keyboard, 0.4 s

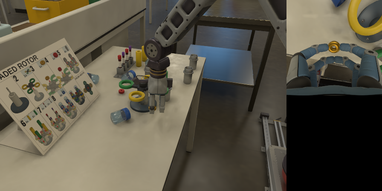R 52 535 769, 0 100 0, 5 0 100, 24, tips 18 -20 131, 18 20 130, -18 6 130, -18 -6 130. Base. Camera 601, 0 52 85, 100 0 0

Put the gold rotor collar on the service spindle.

> a15 r61 w57 x15
